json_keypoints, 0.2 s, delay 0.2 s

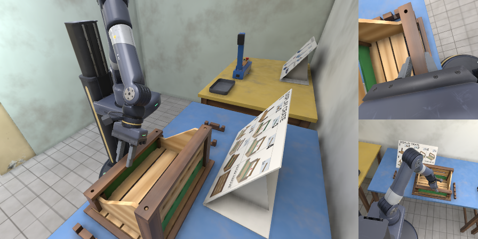R 368 -360 862, -1 -50 -87, -100 2 0, 35. Base. Camera 734 -620 1293, -41 72 -56, 88 48 -3
{"arm": {"points": [369.0, -300.6, 966.1, 395.2, -361.0, 862.2, 340.1, -360.0, 862.2]}, "base": [0.0, 0.0, 0.000]}

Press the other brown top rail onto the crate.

{"arm": {"points": [368.9, -299.0, 963.2, 377.7, -358.7, 859.0, 357.4, -358.3, 859.1]}, "base": [-0.1, 0.2, 0.000]}
